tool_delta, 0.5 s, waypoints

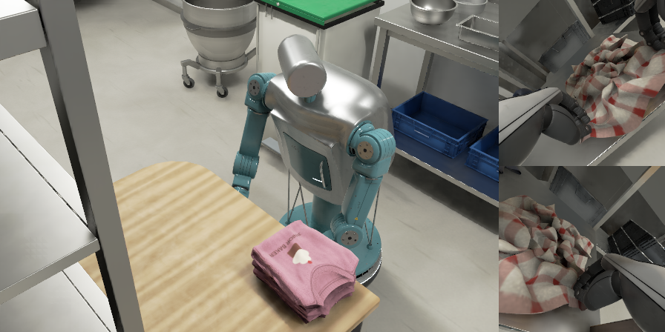R -165 1535 1214, -3 100 -2, -89 -4 -46, 0, tips 15 46 121, 22 53 123, 4 55 123. L -7 1532 1066, -1 100 0, 74 1 67, 0, tips 16 -42 123, 22 -57 125, 4 -56 125. Base. Camera 1848, 0 62 78, 100 0 0

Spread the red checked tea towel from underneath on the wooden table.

R499498502501500500500t503516493i498487495m500494498 L500500500500500500500t502478490i497515494m500507497 B500500500
